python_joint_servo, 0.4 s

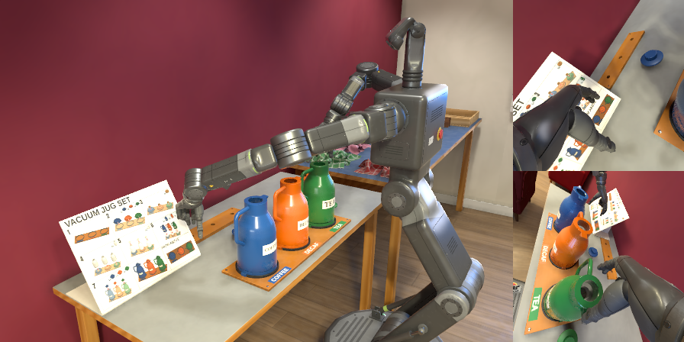R joints 104 30 -108 130 62 -48 54, 323 18 289, 0 -1 -100, 52 85 -1, 94, tips 15 -7 124, 23 102 126, 6 101 125, -10 40 64, -22 40 58. L joints 81 68 -109 51 145 -48 -72, 485 571 164, 0 0 -100, -86 51 0, 92, tips 15 6 125, 23 -101 125, 6 -100 125, -10 -41 66, -21 -39 59. Torso joints 363. Base. Camera -452 1506 811, 56 -76 -33, -81 -58 -2
right.servo_j([1.818, 0.518, -1.890, 2.261, 1.077, -0.843, 0.945])
right.gripper.move(0.094)
right.move_thumb(0.015, -0.007, 0.124)
right.move_index(0.023, 0.102, 0.126)
right.move_middle(0.006, 0.101, 0.125)
right.move_ring(-0.010, 0.040, 0.064)
right.move_little(-0.022, 0.040, 0.058)
left.servo_j([1.416, 1.193, -1.908, 0.885, 2.524, -0.842, -1.265])
left.gripper.move(0.092)
left.move_thumb(0.015, 0.006, 0.125)
left.move_index(0.023, -0.101, 0.125)
left.move_middle(0.006, -0.100, 0.125)
left.move_ring(-0.010, -0.041, 0.066)
left.move_little(-0.021, -0.039, 0.059)
torso.move(0.363)
base.move(0.000, 0.000, 0.000)

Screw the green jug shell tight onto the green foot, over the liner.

right.servo_j([1.803, 0.545, -1.895, 2.083, 1.705, -0.660, -0.101])
right.gripper.move(0.093)
right.move_index(0.024, 0.101, 0.125)
right.move_middle(0.007, 0.101, 0.126)
right.move_ring(-0.010, 0.040, 0.066)
right.move_little(-0.021, 0.039, 0.060)
left.servo_j([1.415, 1.193, -1.908, 0.884, 2.525, -0.842, -1.265])
left.move_thumb(0.015, 0.007, 0.124)
left.move_index(0.023, -0.100, 0.126)
left.move_middle(0.006, -0.101, 0.125)
left.move_ring(-0.010, -0.041, 0.065)
left.move_little(-0.021, -0.040, 0.059)
